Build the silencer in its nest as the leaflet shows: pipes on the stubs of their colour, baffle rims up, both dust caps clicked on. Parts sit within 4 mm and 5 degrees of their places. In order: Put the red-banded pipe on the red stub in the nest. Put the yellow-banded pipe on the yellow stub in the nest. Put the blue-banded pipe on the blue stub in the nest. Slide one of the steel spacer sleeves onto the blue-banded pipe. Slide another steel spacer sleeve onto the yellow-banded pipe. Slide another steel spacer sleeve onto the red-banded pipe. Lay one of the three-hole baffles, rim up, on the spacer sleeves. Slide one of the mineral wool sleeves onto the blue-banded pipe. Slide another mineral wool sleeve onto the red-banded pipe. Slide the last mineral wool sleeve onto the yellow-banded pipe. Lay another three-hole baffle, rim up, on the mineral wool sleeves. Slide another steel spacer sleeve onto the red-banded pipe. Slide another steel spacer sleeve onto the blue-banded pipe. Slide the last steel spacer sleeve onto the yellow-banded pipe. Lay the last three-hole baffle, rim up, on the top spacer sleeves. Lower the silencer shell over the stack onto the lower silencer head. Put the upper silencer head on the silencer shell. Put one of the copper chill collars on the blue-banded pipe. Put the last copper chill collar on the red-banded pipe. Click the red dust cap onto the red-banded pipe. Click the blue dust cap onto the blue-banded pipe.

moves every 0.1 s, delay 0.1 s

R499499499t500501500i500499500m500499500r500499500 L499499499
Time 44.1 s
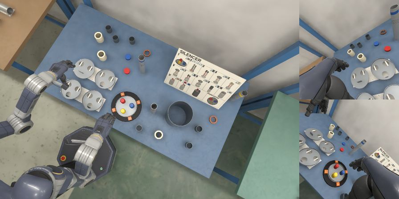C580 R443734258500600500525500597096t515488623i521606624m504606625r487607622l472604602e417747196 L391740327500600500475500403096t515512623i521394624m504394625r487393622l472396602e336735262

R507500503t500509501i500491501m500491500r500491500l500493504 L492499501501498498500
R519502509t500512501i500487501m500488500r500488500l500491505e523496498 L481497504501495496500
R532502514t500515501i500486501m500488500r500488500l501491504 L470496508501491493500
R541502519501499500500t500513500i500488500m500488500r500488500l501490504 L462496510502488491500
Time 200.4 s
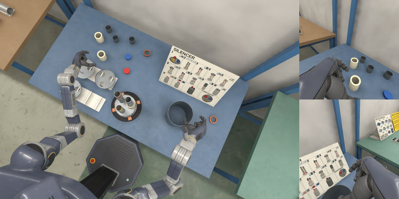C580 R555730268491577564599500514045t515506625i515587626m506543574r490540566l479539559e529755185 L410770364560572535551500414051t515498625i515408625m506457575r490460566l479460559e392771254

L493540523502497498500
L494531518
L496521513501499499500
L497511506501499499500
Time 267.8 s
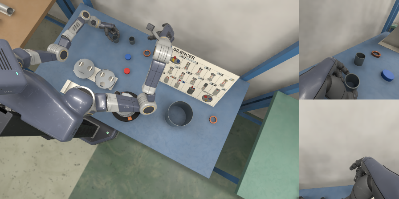C580 R509709374457577547573500568058t515497624i515596626m506544574r490540566l479539560e495732287 L439805419538571441416500446023t515480624i515429625m506456572r490460563l479461557e362760368

Li502517496m500500497l501499498
Lm500500497r500500497l500500498
L499497500m500500497l500500498
L499487499m500500497r500499497l500500498
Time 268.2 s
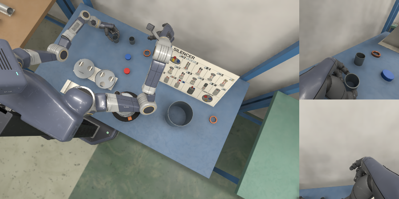C580 R509709374457577547573500568058t515497624i515596626m506544574r490540566l479539560e495732287 L439805418538571441416500446022t515479624i515428625m506456568r490460560l479460554e362760368

L499476496500501500500
L502472484500505500500m500500497r499499498l500499498
L504472471500508500500
L506474463499510500500
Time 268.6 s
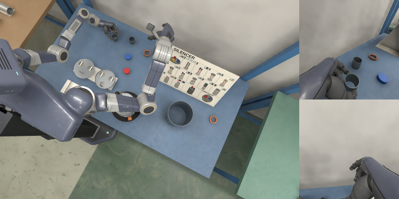C580 R509709374457577547573500568058t515497624i515596626m506544574r490540566l479539560e495732287 L439797416536571440414500448022t514479624i515428625m506456565r490459558l479460552e362762366

L507475460499511499500t503483497m500499499r500499499l500499499
L507475459500511499500
L507475459500511500500
L507475460499511500500
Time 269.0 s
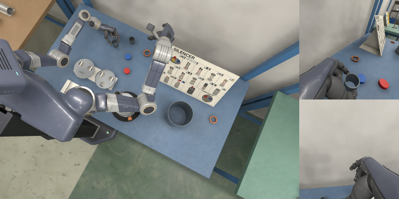C580 R509709374457577547573500568058t515497624i515596626m506544574r490540566l479539560e495732287 L442786398527571435407500462023t515479624i515428625m506455563r490458556l478458551e362765360

L506476460499512500500
L506476459499512500500
L507475460500511499500
L507477462500510499500
